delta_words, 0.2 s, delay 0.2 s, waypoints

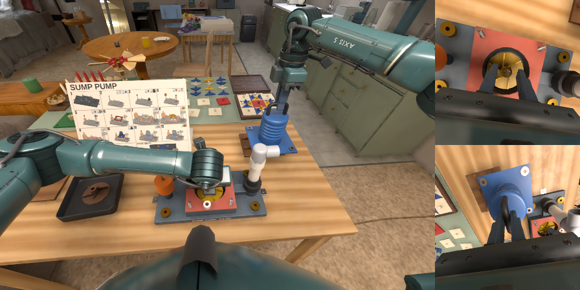R 191 294 480, -1 100 0, 8 0 -100, 12. L -25 463 307, -2 91 42, 100 -1 7, 36. Base. Camera 545, 0 70 71, 100 0 0

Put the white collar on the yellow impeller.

R up 5 near 1 tipaway 0 close 12 L left 1 up 20 near 3 tipnear 6 B500500500
